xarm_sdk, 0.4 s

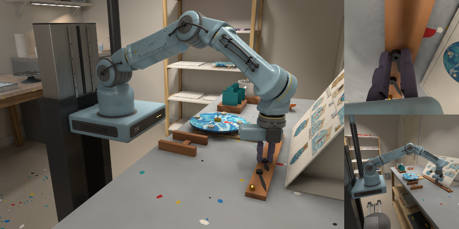R 695 -208 26, 0 -1 -100, 94 34 0, 14. Base. Camera 766 -926 364, -42 86 -30, 90 43 -1
arm.set_servo_cartesian([695.0, -207.8, 26.1, -179.9, 0.5, 109.6])
arm.set_gripper_position(171)
base.move(0.0, 0.0, 0.0)

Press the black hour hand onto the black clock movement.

arm.set_servo_cartesian([674.5, -184.7, 57.7, -179.9, 0.5, 116.9])
arm.set_gripper_position(5)
